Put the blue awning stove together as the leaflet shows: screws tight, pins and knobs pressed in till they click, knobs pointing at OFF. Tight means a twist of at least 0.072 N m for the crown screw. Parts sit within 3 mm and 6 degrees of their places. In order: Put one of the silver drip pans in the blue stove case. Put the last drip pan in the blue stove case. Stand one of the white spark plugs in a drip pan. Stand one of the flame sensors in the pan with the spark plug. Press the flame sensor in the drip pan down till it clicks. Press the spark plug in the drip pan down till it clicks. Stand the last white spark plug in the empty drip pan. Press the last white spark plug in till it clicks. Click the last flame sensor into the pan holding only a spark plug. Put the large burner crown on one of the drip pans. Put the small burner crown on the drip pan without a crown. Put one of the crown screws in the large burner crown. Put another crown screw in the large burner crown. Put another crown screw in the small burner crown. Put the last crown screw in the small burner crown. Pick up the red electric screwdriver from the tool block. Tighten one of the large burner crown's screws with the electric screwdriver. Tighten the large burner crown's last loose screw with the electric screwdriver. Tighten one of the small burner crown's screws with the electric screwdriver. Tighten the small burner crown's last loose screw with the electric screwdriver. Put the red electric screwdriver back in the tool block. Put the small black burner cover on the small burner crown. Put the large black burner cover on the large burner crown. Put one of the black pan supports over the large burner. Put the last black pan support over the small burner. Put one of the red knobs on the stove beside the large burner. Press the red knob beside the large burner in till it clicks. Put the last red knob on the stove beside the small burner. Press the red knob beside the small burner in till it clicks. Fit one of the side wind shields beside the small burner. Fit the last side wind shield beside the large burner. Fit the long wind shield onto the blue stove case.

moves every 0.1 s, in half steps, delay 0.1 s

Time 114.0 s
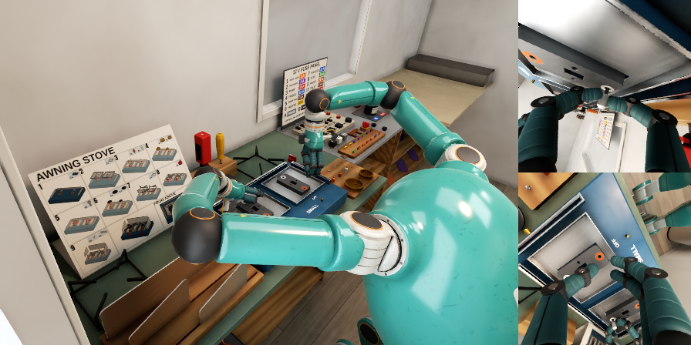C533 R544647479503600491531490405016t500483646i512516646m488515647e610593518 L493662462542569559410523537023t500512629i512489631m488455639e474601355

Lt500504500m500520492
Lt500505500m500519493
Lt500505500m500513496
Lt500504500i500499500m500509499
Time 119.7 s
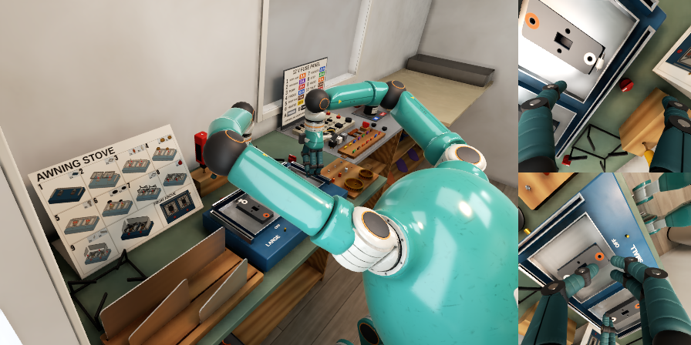C533 R544647479503600491531490405016t500483646i512516646m488515647e610593518 L488654474500600500402500520126t500591636i512439650m488411640e482585399

Li500513502
Lt500501499i500513501
Li500511500m500499499
Li500508500
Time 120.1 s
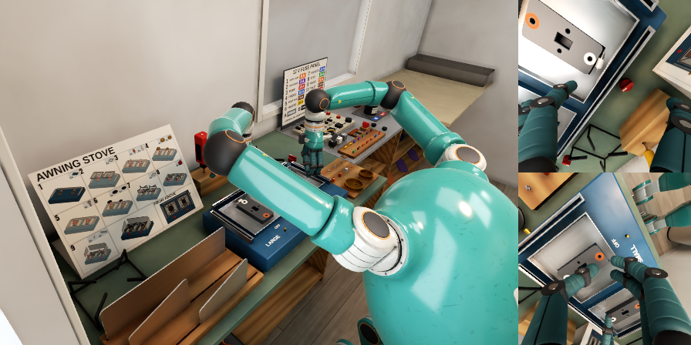C533 R544647479503600491531490405016t500483646i512516646m488515647e610593518 L488654474500600500402500520126t500593634i512454653m488401632e482585399

Li500506499
Li500506499
hold
L500510498i500505499
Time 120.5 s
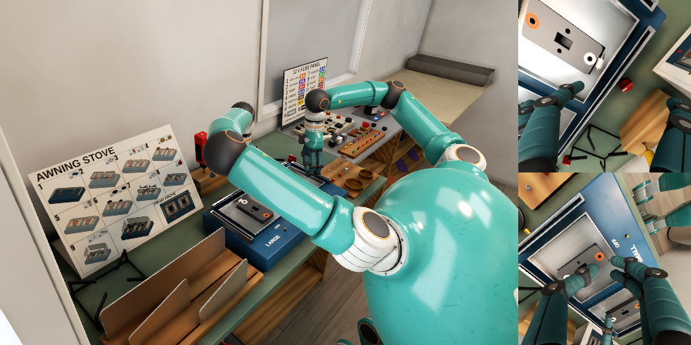C533 R544647479503600491531490405016t500483646i512516646m488515647e610593518 L488654474500600500402500520126t500594634i512463652m488401632e482585399

L500522498i500504499
L500520498i500504498
Li500503498
Li500503498
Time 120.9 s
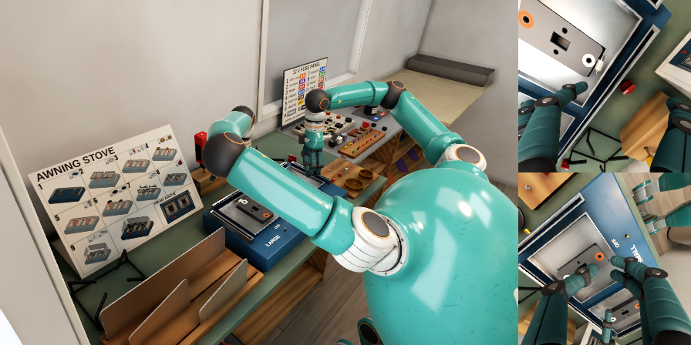C533 R544647479503600491531490405016t500483646i512516646m488515647e610593518 L488658473500600500402500520126t500593634i512468650m488401632e481587399

Li500504498
Li500504498
L500502500i500504498
Lt500500501
Lt500499501
hold
